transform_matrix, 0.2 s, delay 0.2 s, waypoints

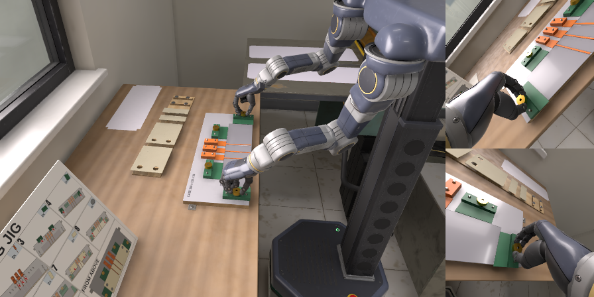R 418 -228 867, 0 1 -100, 95 -30 0, 15, tips 15 31 124, 24 62 125, 5 62 125, -10 43 56, -22 42 51. L 418 228 866, 0 0 -100, -96 29 0, 16, tips 14 -31 124, 24 -60 125, 6 -64 126, -10 -42 56, -22 -41 51. Base. Camera 397 978 1578, 7 -80 -60, -100 -9 1
right matrix: 0.299 0.954 0.005 0.418 0.954 -0.299 0.006 -0.228 0.007 0.003 -1.000 0.867; gripper: 0.015; thumb: 0.015 0.031 0.124; index: 0.024 0.062 0.125; middle: 0.005 0.062 0.125; ring: -0.010 0.043 0.056; little: -0.022 0.042 0.051
left matrix: -0.286 -0.958 -0.002 0.418 -0.958 0.286 0.002 0.228 -0.001 0.002 -1.000 0.866; gripper: 0.016; thumb: 0.014 -0.031 0.124; index: 0.024 -0.060 0.125; middle: 0.006 -0.064 0.126; ring: -0.010 -0.042 0.056; little: -0.022 -0.041 0.051
base: 0.000 0.000 0.000

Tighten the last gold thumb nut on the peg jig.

right matrix: 0.042 0.999 0.000 0.418 0.999 -0.042 0.007 -0.228 0.007 0.000 -1.000 0.876; gripper: 0.022; thumb: 0.014 0.028 0.124; index: 0.025 0.066 0.125; middle: 0.005 0.066 0.125; little: -0.021 0.041 0.052
left matrix: -0.027 -1.000 -0.002 0.417 -1.000 0.027 -0.002 0.230 0.002 0.002 -1.000 0.875; gripper: 0.023; thumb: 0.014 -0.027 0.124; index: 0.025 -0.065 0.125; middle: 0.006 -0.068 0.126; ring: -0.010 -0.042 0.057; little: -0.021 -0.041 0.052
